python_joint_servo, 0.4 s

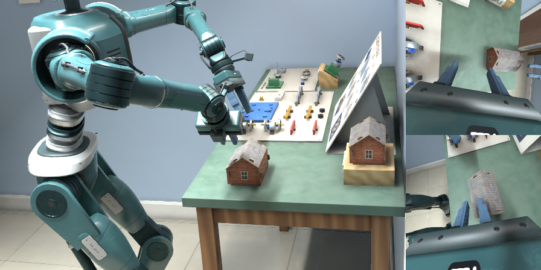R joints 103 65 -124 120 -70 29 -38, 410 -152 925, 19 65 -74, 96 -27 1, 21. L joints 95 41 -108 117 -113 47 -114, 462 60 933, 36 -41 -84, -39 -88 26, 66. Torso joints 396. Base. Camera 409 -1577 1476, -4 94 -35, 100 1 -10
right.servo_j([1.792, 1.134, -2.164, 2.097, -1.229, 0.514, -0.668])
right.gripper.move(0.021)
left.servo_j([1.651, 0.723, -1.882, 2.041, -1.978, 0.819, -1.996])
left.gripper.move(0.066)
torso.move(0.396)
base.move(0.000, 0.000, 0.000)

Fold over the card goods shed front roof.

right.servo_j([1.945, 1.377, -2.112, 2.144, -1.191, 0.865, -0.740])
right.gripper.move(0.065)
left.servo_j([1.651, 0.722, -1.883, 2.040, -1.979, 0.819, -1.996])
